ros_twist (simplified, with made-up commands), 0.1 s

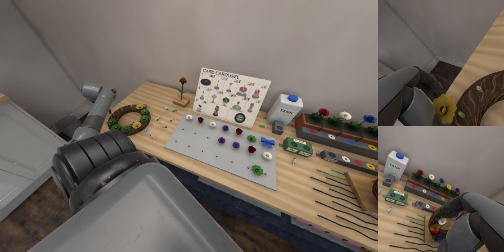R 520 -312 419, 0 0 -100, 100 0 0, 96, tips 17 -13 122, 29 106 123, 6 107 125, -18 107 121. L 164 858 97, 0 0 -100, -4 -100 0, 50, tips 16 -13 123, 27 -79 124, 6 -79 124, -13 -41 62. Base. Head 45 50. Camera 105 55 648, 46 46 -77, 71 -71 0

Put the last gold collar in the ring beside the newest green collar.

right_twist: {linear: {x: 0.000, y: 0.000, z: 0.000}, angular: {x: 0.00, y: 0.00, z: 0.00}}
right_gripper: {position: 0.096}
right_thumb: {thumb_x: 0.000, thumb_y: 0.000, thumb_z: 0.000}
right_index: {index_x: 0.000, index_y: 0.000, index_z: 0.000}
right_middle: {middle_x: 0.000, middle_y: 0.000, middle_z: 0.000}
right_ring: {ring_x: 0.000, ring_y: 0.000, ring_z: 0.000}
left_twist: {linear: {x: 0.018, y: -0.003, z: -0.020}, angular: {x: 0.00, y: 0.00, z: 0.05}}
left_gripper: {position: 0.035}
left_thumb: {thumb_x: 0.000, thumb_y: 0.000, thumb_z: 0.000}
left_index: {index_x: 0.000, index_y: 0.000, index_z: 0.000}
left_middle: {middle_x: 0.000, middle_y: 0.000, middle_z: 0.000}
left_ring: {ring_x: 0.000, ring_y: 0.000, ring_z: 0.000}
cmd_vel: {linear: {x: 0.000, y: 0.000}, angular: {z: 0.00}}
head: {pan: 0.00, tilt: 0.00}
